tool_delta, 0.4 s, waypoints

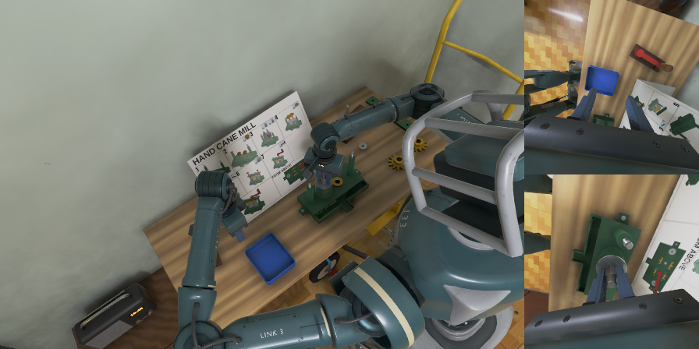R 69 940 613, 0 100 0, -91 0 42, 18. L -183 797 387, 0 100 0, -60 0 80, 52. Base. Camera 1053, -11 82 56, 99 14 0

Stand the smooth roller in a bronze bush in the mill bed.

R500500502500500500524 L501499499500500502500 B500500500
